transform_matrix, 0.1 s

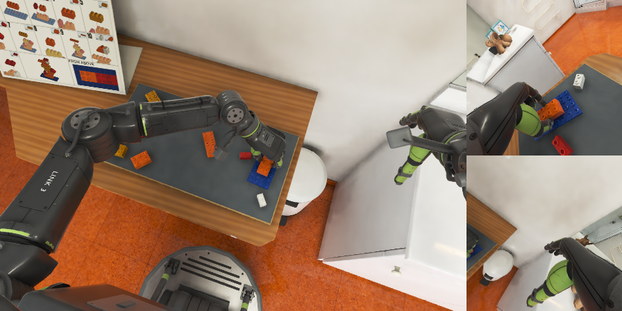R 486 -313 1065, 0 0 -100, 100 0 0, 96, tips 15 -12 123, 21 106 124, 4 106 125, -13 107 122, -28 104 102. L 491 -81 788, 1 -5 -100, 11 99 -4, 13, tips 16 -28 124, 16 -68 125, 7 -45 63, -10 -43 56, -22 -42 51. Base. Camera 193 -85 1563, 34 12 -93, 32 -95 0
right matrix: 0.000 1.000 -0.001 0.486 1.000 0.000 0.001 -0.313 0.001 -0.001 -1.000 1.065; gripper: 0.096; thumb: 0.015 -0.012 0.123; index: 0.021 0.106 0.124; middle: 0.004 0.106 0.125; ring: -0.013 0.107 0.122; little: -0.028 0.104 0.102
left matrix: -0.994 0.106 0.009 0.491 0.106 0.993 -0.045 -0.081 -0.014 -0.044 -0.999 0.788; gripper: 0.013; thumb: 0.016 -0.028 0.124; index: 0.016 -0.068 0.125; middle: 0.007 -0.045 0.063; ring: -0.010 -0.043 0.056; little: -0.022 -0.042 0.051
base: 0.000 0.000 0.000

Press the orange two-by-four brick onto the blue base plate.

right matrix: 0.000 1.000 -0.002 0.488 1.000 0.000 0.002 -0.314 0.002 -0.002 -1.000 1.064
left matrix: -0.994 0.107 0.005 0.490 0.107 0.994 -0.036 -0.079 -0.008 -0.035 -0.999 0.772; gripper: 0.000; thumb: 0.019 -0.059 0.112; index: 0.020 -0.039 0.113; little: -0.021 -0.041 0.052
